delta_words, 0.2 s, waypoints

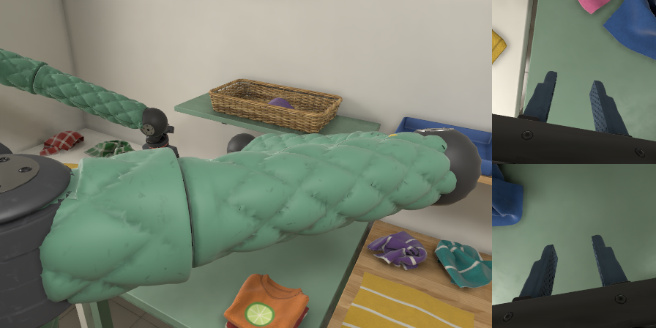R 32 608 902, 13 97 22, 86 0 -50, 41. L -250 609 1067, 9 98 17, 87 1 -50, 40. Base. Camera 1558, 1 46 89, 100 -3 0

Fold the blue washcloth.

R left 1 down 8 away 5 tipaway 1 L right 4 down 7 away 2 tipaway 0
